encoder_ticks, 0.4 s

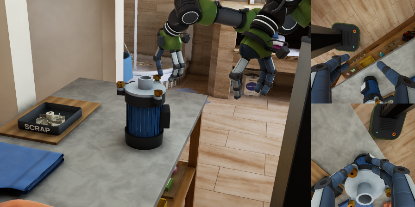R joints 10 -24 125 -37 -86 -113, 317 -331 223, 0 0 -100, -18 98 0, 43, tips 0 -33 146, 12 28 146, -12 28 147. L joints -52 -18 132 -31 -87 -133, 304 26 284, 0 0 -100, 100 2 0, 63, tips 0 41 145, 12 -39 146, -12 -40 146. Torso joints 830. Base. Camera 951 618 588, -49 -78 -38, -86 52 4
2163,1778,3475,1626,1071,760,43,0,-33,146,12,28,146,-12,28,147,1456,1843,3547,1695,1055,534,63,0,41,145,12,-39,146,-12,-40,146,830,0,0,2048

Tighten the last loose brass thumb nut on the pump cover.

2108,1804,3457,1617,1032,797,37,0,-25,145,12,28,146,-12,28,147,1457,1843,3546,1696,1055,533,64,0,41,145,12,-40,146,-12,-40,146,830,0,0,2048
